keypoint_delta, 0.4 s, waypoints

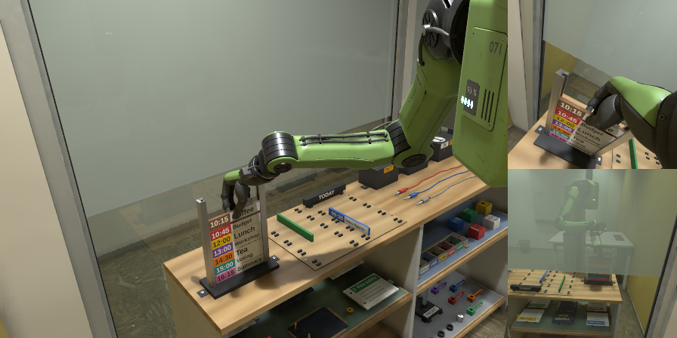R -85 513 904, -21 98 -1, -58 -12 80, 3, tips 14 38 124, 23 57 125, 6 56 126, -10 39 58. Base. Camera 698, -3 41 91, 100 7 0

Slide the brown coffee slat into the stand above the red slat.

R500508499497500506503500498t502516495i499493498m500493497r500501499 B500500500
